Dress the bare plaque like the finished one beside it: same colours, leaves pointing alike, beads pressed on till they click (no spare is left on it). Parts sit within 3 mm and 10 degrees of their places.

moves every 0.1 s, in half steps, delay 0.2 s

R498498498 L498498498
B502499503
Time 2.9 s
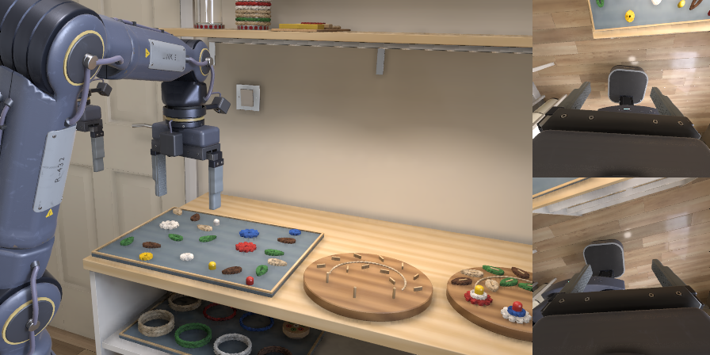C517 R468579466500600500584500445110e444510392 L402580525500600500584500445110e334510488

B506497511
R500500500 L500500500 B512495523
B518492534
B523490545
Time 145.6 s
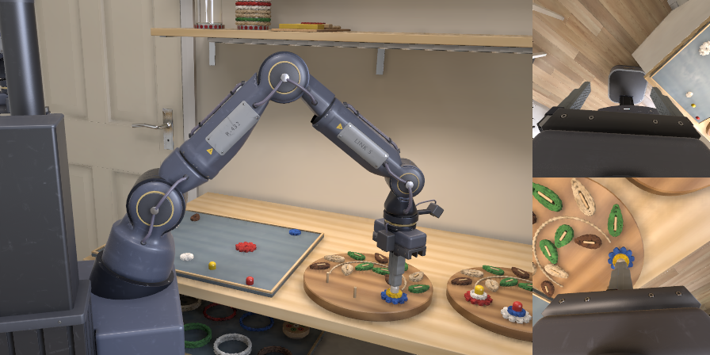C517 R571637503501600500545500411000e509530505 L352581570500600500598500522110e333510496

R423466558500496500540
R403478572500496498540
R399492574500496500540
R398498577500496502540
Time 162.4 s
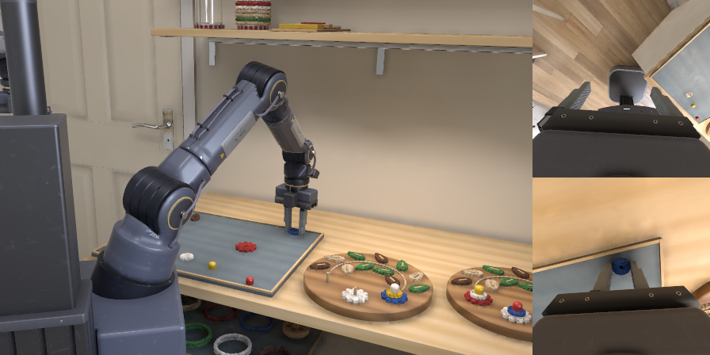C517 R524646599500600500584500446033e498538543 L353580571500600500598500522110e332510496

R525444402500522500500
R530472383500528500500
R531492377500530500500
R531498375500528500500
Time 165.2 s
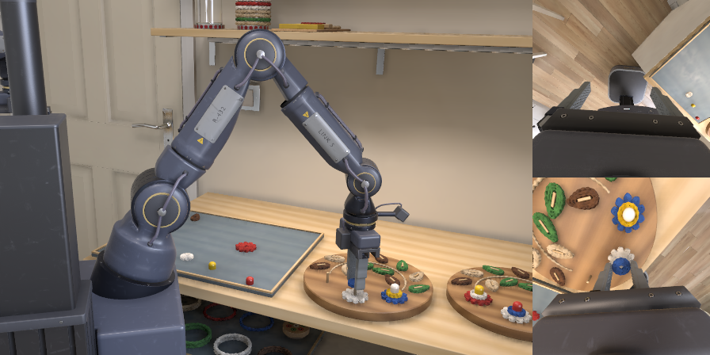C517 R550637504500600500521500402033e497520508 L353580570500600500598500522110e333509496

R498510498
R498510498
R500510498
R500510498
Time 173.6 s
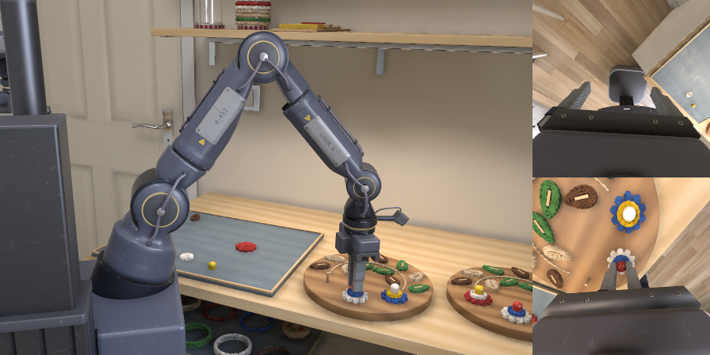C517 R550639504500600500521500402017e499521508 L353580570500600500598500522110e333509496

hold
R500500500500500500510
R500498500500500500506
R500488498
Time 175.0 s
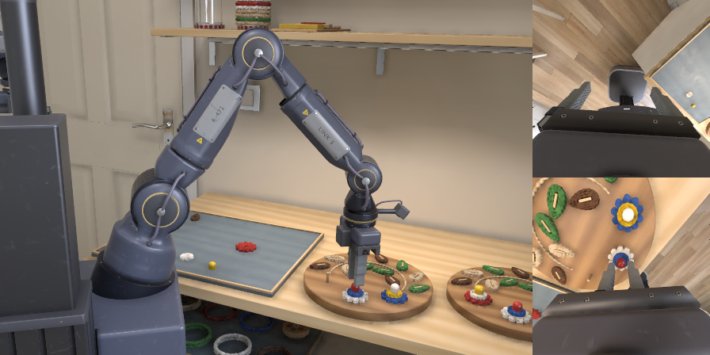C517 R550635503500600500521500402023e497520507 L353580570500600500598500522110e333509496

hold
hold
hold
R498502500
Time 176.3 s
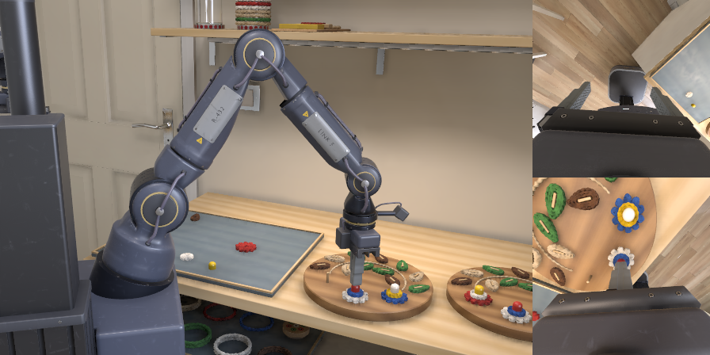C517 R550637504501600500521500402000e498520508 L352580570500600500598500522110e333509496

hold
R496506501500498502500
R488488510500492502500
R461474541500474502500
R436466572500456500540
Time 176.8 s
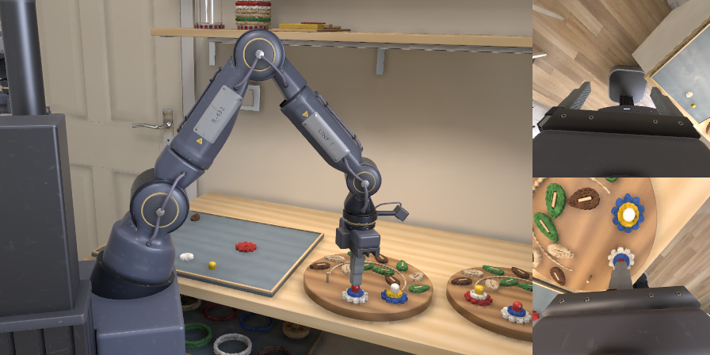C517 R550636504500600500522500402000e497520508 L353581570500600500598500522110e333510496

R419478591500446500540
R415492596500442500540
R412498599500440500540
R413498596500442500540
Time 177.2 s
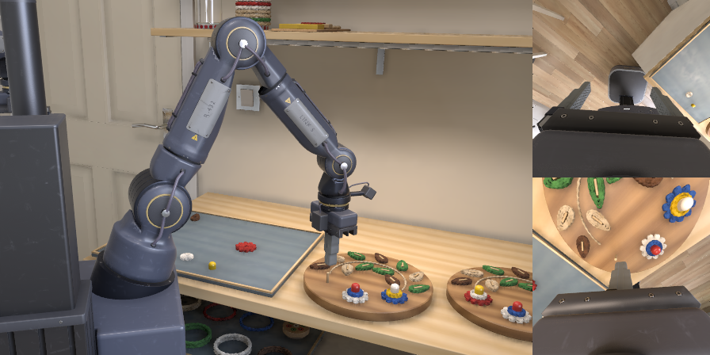C517 R536632520500600500552500415000e487514507 L353580570500600500598500522110e333509496

R413498596500442500540
R412500599502440502540
R415500596502442502540
R414500598500442500540
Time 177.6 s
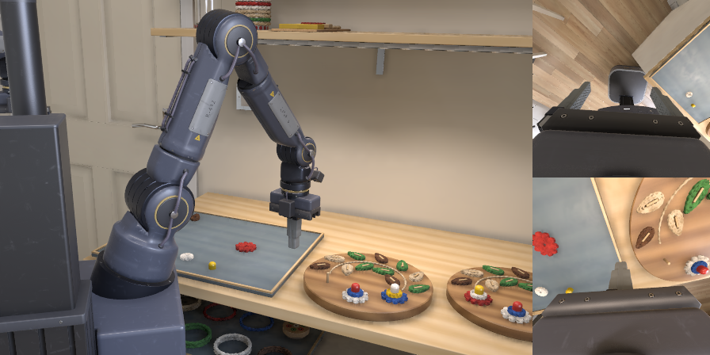C517 R517632541501600499584499446000e482512507 L353580570500600500598500522110e333509496

R417502594500444500540
R422504589500446502530
R434514573502456502500e528524544
R449524556502466502500
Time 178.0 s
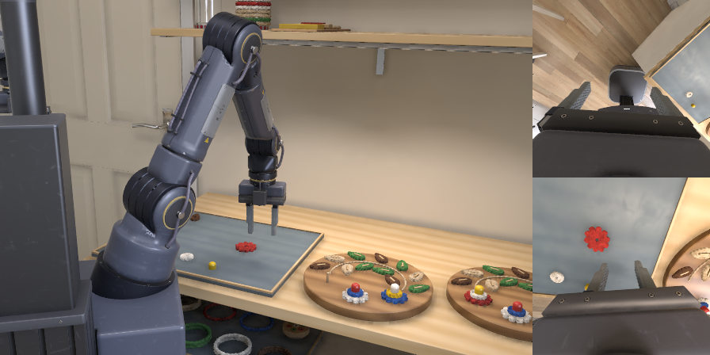C517 R499632562501600500599499486055e485514512 L353580571500600500598500522110e333509496

R474528527502484500500
R491526508500494500500
R500514498
hold
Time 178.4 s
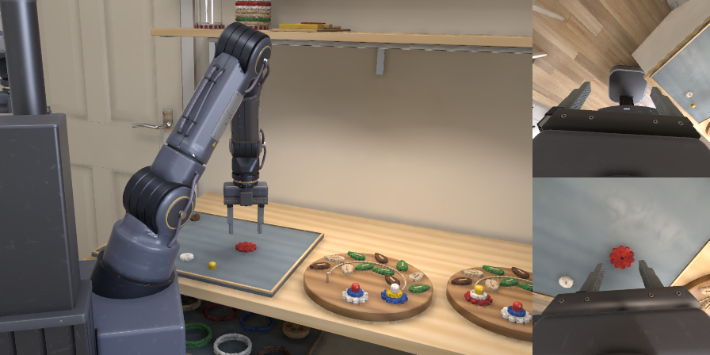C517 R489638572500600500600500507063e490519522 L353580571500600500598500522110e333509496

hold
hold
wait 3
R499518496
R501538496
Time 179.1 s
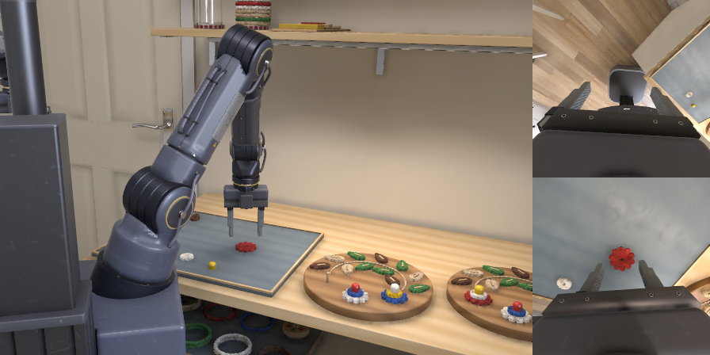C517 R490639572500600500600500507063e490520522 L353580570500600500598500522110e333509496

R501540496
R502528498
R500516498
R500506498502500500486
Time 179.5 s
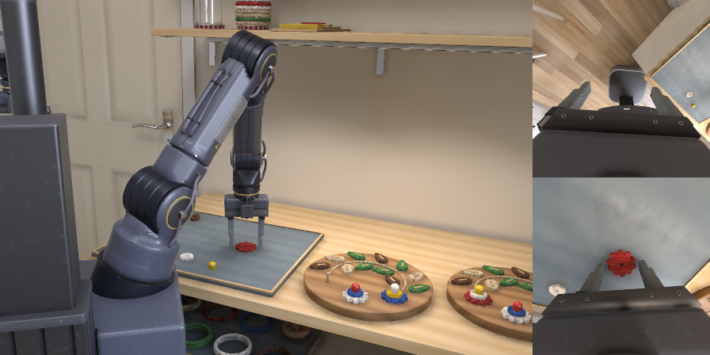C517 R490645572500600500600500507063e493522526 L353580571500600500598500522110e333509496

hold
hold
hold
hold
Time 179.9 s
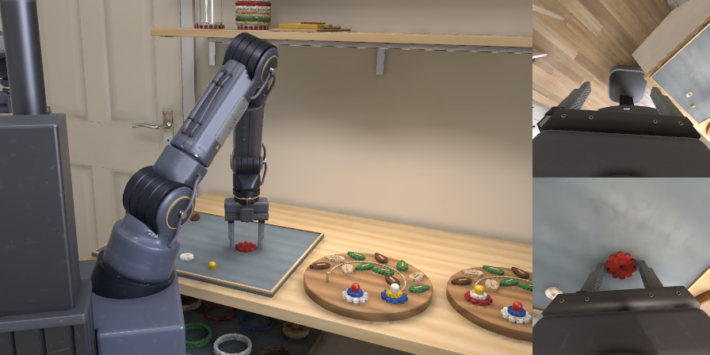C517 R490647572500600500600500507055e493524528 L353580570500600500598500522110e333509496

hold
R500500498500500500495
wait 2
R499478496
R503456493
R520436474500494500500
R540428450500488500500
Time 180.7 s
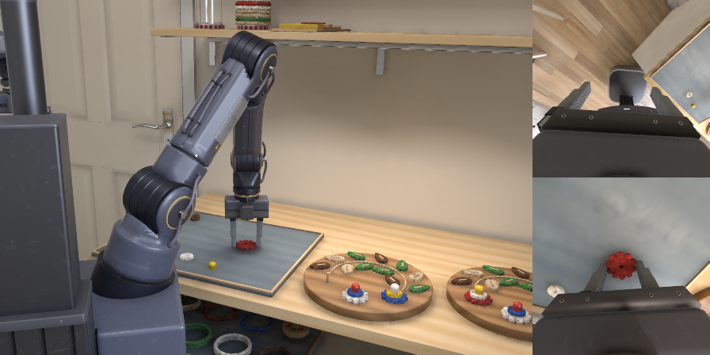C517 R490644572500600500600500507054e493523527 L353580571500600500598500522110e333509496

R562446426500484500500
R578472411500478500500
R583492406500476500500
R585498404500476500500
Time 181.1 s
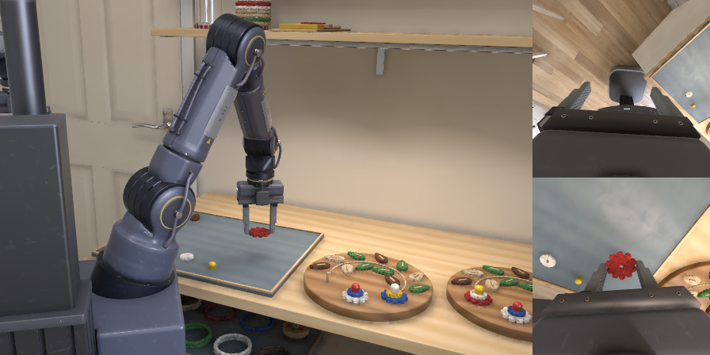C517 R503632558500600501598500519054e485513510 L353580570500600500598500522110e333509496

R583498404498476498500
R586498402498476498500
R583500404500476500500
R577502409500476500500
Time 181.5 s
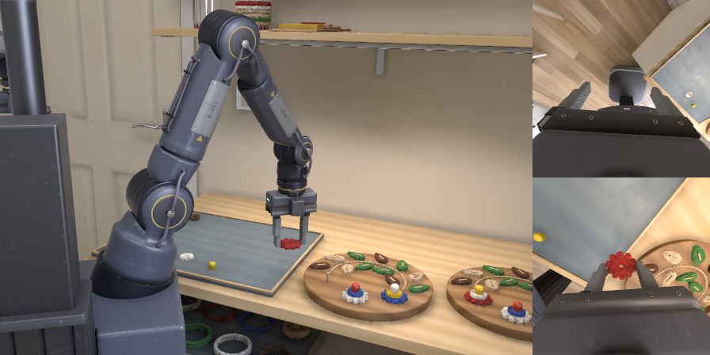C517 R522632538500600500594500535054e483512506 L353580571500600500598500522110e333509496

R566506423500480498500
R549512443500486498500
R525518467500492498500
R508520488
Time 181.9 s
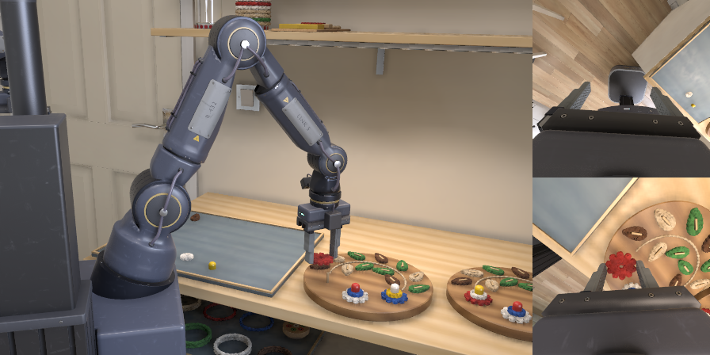C517 R535633523500600500588500547054e487514506 L353580570500600500598500522110e333509496

R498514498500498500500
hold
hold
hold
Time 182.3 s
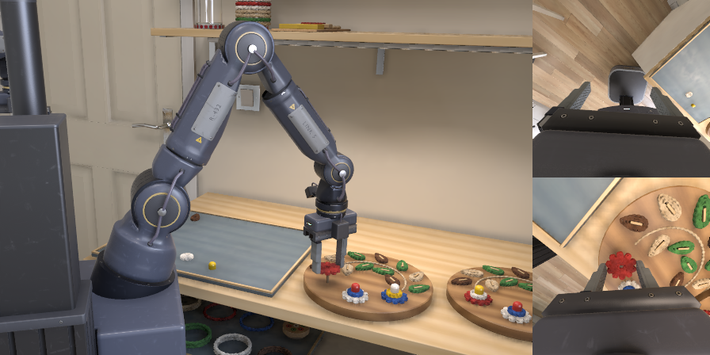C517 R537636520500600500587500550054e491516507 L353580570500600500598500522110e333509496

hold
hold
R500498498
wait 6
R500500498
R500502500500502500500
R500506500
R500508500
R500508498
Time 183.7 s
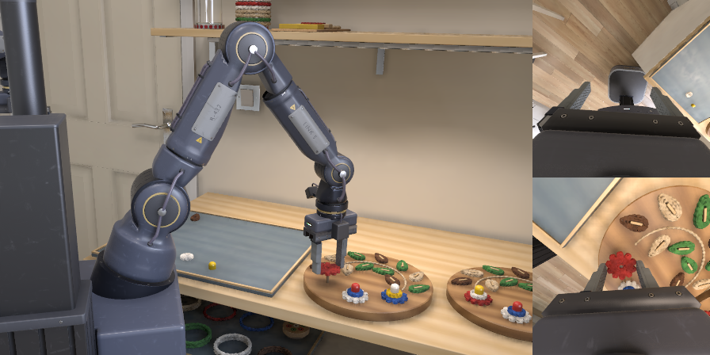C517 R537637520500600500587500549054e492516507 L353580570500600500598500522110e333509496

R500508498
R500512500
R500512500
R500508500
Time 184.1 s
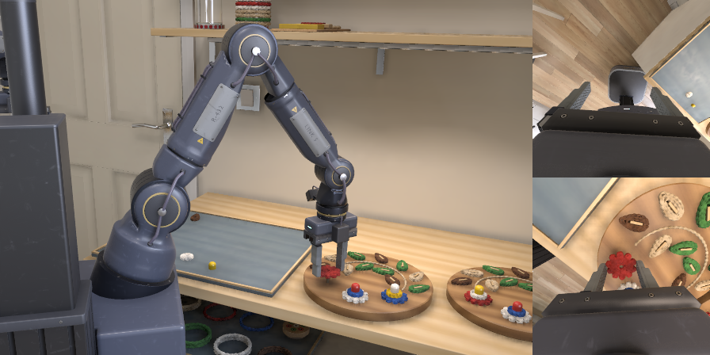C517 R538639520500600500587500549054e493517507 L353580570500600500598500522110e333509496

R498508498
R498508498
R498510498
R500510498
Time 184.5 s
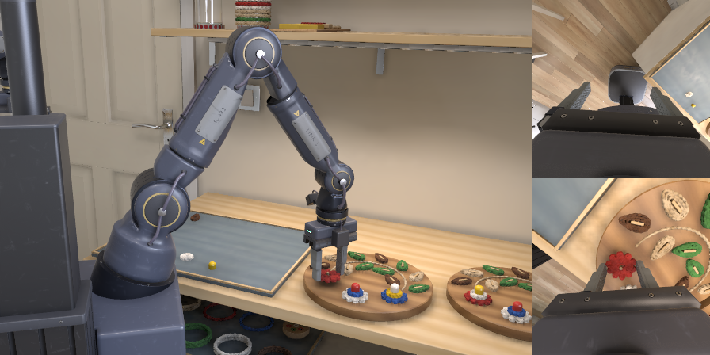C517 R538641520500600500587500549054e495518508 L353580570500600500598500522110e333509496

R500508498
R500506498
hold
hold
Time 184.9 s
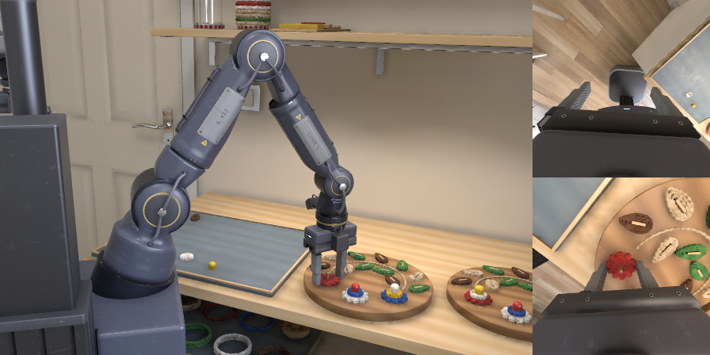C517 R538644520500600500587500549054e496520508 L353580570500600500598500522110e333509496

R498500498500500500510
R498500498500500500504
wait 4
R500496498
R498480498
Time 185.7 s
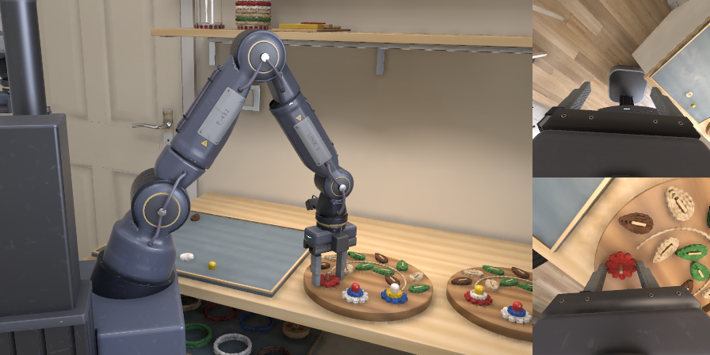C517 R537644520500600500587500549058e497520508 L353580570500600500598500522110e333509496

R492460501
R466446512
R437444525500500500484
R411460538500502500500
